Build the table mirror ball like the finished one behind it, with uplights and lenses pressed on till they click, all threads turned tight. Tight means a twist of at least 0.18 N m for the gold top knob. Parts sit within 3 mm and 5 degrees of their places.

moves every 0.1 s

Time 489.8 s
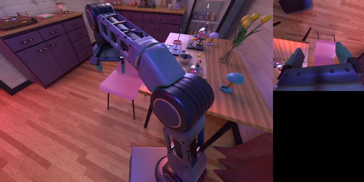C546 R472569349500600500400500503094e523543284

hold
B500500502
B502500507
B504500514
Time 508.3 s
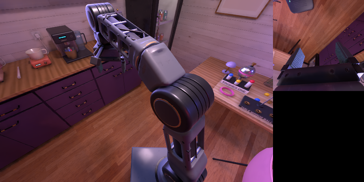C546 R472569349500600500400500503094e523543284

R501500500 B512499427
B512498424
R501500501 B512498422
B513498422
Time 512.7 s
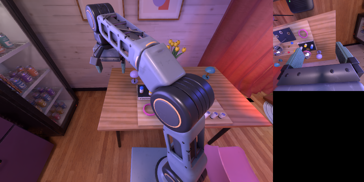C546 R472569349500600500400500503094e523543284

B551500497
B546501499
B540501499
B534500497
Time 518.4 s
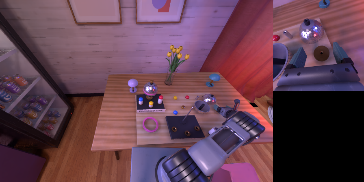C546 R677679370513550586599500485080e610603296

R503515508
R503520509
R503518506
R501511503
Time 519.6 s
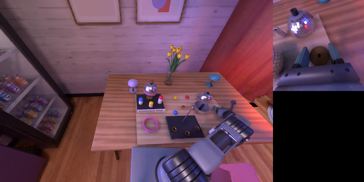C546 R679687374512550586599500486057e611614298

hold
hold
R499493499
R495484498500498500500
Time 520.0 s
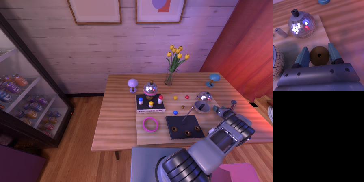C546 R678685374512550586599500486056e610613298

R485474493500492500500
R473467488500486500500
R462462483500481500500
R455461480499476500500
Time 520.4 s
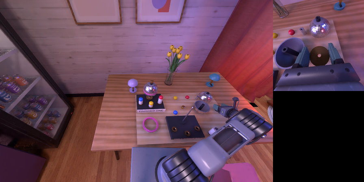C546 R665670368492550586600499509056e609595295

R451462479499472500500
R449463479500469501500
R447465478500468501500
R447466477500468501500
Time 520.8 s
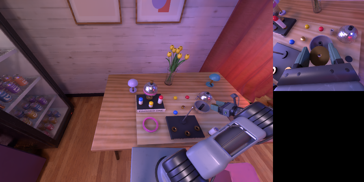C546 R643654359455550574585499552056e604580292

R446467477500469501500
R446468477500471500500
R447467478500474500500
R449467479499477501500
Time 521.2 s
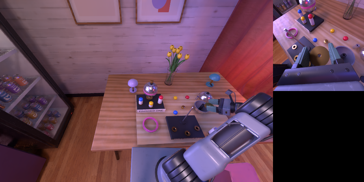C546 R619640350430550550558499582056e595567291

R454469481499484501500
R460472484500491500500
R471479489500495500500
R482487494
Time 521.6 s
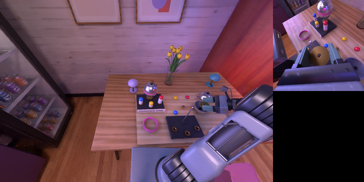C546 R604629344424550541547499588056e584555287

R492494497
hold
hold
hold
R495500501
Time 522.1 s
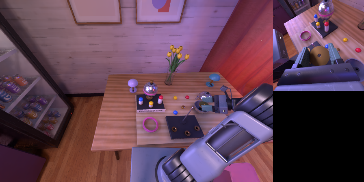C546 R603628343424550541547500588056e582553286

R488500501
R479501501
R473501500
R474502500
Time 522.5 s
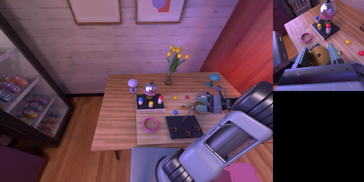C546 R594628344424550541547500588056e577550285

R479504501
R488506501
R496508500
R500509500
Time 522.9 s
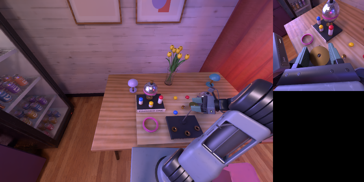C546 R588630344424550541547500588056e575549286

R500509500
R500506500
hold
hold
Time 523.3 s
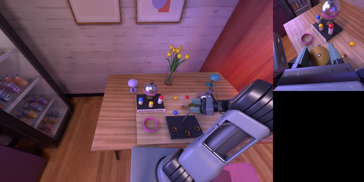C546 R588634344424550541547500588056e576550287

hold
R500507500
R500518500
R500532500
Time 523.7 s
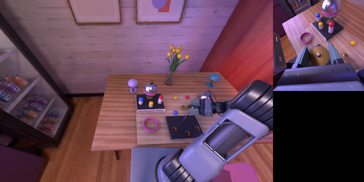C546 R588639344424550541547500588056e578552288

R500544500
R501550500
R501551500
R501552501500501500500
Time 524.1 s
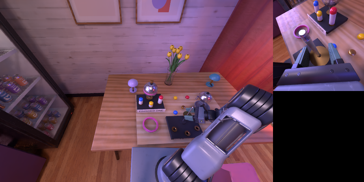C546 R588662344423550541547500588056e588563296

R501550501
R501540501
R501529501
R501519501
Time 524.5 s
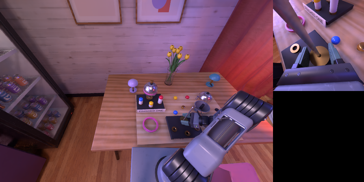C546 R588678344423550541547500588056e596576301

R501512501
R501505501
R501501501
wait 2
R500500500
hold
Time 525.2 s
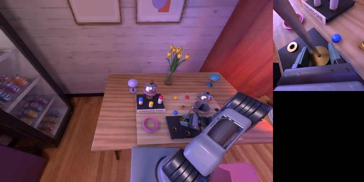C546 R588681344424550541547500588056e597578302

hold
hold
R500500500500500500515
hold
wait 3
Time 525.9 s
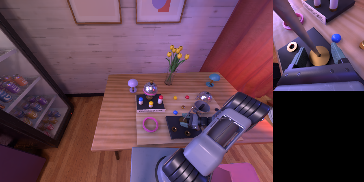C546 R588681344424550541547500588071e597578302

R500499500
R502498499
R507494497
R514489493500499499500
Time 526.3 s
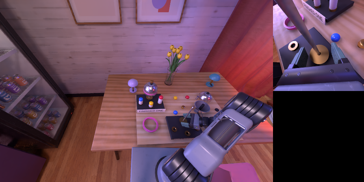C546 R590679343424550541547500588071e597578301

R524485488499498496500
R534482482498496491483
R542482477497493486500
R548483475496492482500
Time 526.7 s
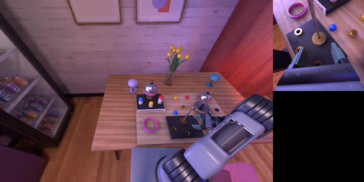C546 R606671334430563533540496592071e597571294

R551486475495491479500
R554489477494489477500
R557493481494488475500
R560498484494489475500
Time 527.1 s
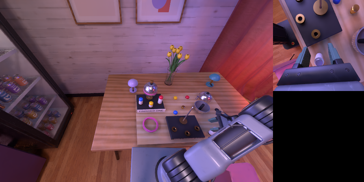C546 R631667324453587517523493597054e597567288

R561503489495489475500
R561508493495489476500
R560512498495489477500
R557515501495491479500
